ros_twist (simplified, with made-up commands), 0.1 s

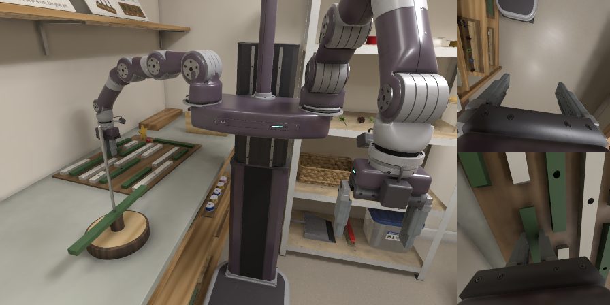R -104 -699 28, -1 1 -100, 11 99 0, 23. L 498 245 240, 0 0 -100, 0 100 0, 94. Base. Camera 898 82 531, -90 -19 -39, -22 98 2

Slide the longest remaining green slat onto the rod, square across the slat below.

right_twist: {linear: {x: 0.083, y: 0.050, z: 0.165}, angular: {x: -0.01, y: 0.02, z: -0.35}}
right_gripper: {position: 0.000}
left_twist: {linear: {x: 0.000, y: 0.000, z: 0.000}, angular: {x: 0.00, y: 0.00, z: 0.00}}
left_gripper: {position: 0.094}
cmd_vel: {linear: {x: 0.000, y: 0.000}, angular: {z: 0.00}}
